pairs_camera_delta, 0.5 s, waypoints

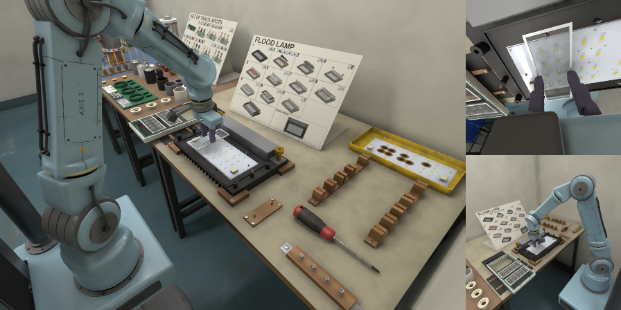R -87 -69 807, 4 79 61, 62 46 -63, 35. Base. Camera 499, -3 -79 -61

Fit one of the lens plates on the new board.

position x=-1 y=+7 z=+9 rotation rx=-0.2 ry=-0.3 rz=+0.4 grip=-35 | base forward=+0 left=+0 turn_left=+0.0
